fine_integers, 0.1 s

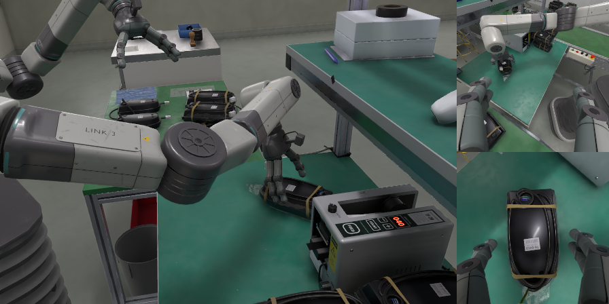R 707 -349 809, 8 -38 -92, -98 -22 0, 117, tips 0 -68 146, 12 67 147, -12 67 147. L 560 -2 1111, -13 -77 -63, -99 13 5, 126, tips 0 75 145, 12 -74 147, -12 -74 147. Camera 39 -840 1356, 60 64 -48, 71 -70 -5
70745,-34940,80890,22306,-17803,4527,11747,0,-6806,14589,1151,6651,14708,-1151,6651,14708,56024,-197,111117,15709,-17456,7033,12610,0,7516,14543,1152,-7410,14652,-1152,-7410,14652

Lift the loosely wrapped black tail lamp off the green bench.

70729,-35144,78638,22307,-17810,4526,11162,0,-6519,14587,1152,6258,14706,-1152,6258,14707,55999,-169,111124,15702,-17462,7049,12610,0,7516,14543,1151,-7410,14652,-1152,-7410,14652
